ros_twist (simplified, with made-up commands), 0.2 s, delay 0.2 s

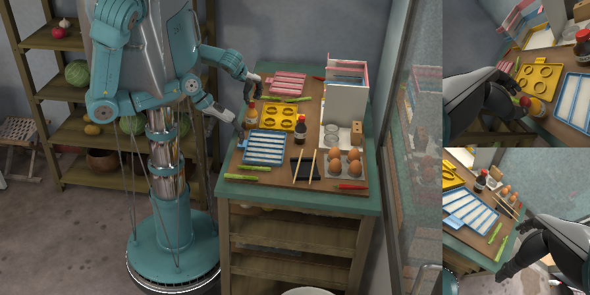R 270 -85 950, 0 0 -100, 100 0 0, 96, tips 15 -12 123, 24 105 124, 6 106 125. L 295 222 928, 0 0 -100, -44 -90 0, 37, tips 15 -21 124, 24 -73 125, 6 -73 125. Base. Camera 640 -1298 1836, -24 77 -59, 96 28 -3

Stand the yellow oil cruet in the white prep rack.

right_twist: {linear: {x: 0.000, y: 0.000, z: 0.000}, angular: {x: 0.00, y: 0.00, z: 0.00}}
right_gripper: {position: 0.096}
right_thumb: {thumb_x: 0.000, thumb_y: 0.000, thumb_z: 0.000}
right_index: {index_x: 0.000, index_y: 0.000, index_z: 0.000}
right_middle: {middle_x: 0.000, middle_y: 0.000, middle_z: 0.000}
left_twist: {linear: {x: -0.006, y: 0.003, z: -0.046}, angular: {x: 0.00, y: 0.00, z: 0.00}}
left_gripper: {position: 0.035}
left_thumb: {thumb_x: 0.001, thumb_y: -0.012, thumb_z: 0.000}
left_index: {index_x: 0.000, index_y: 0.016, index_z: 0.000}
left_middle: {middle_x: 0.000, middle_y: 0.011, middle_z: 0.000}
cmd_vel: {linear: {x: 0.000, y: 0.000}, angular: {z: 0.00}}
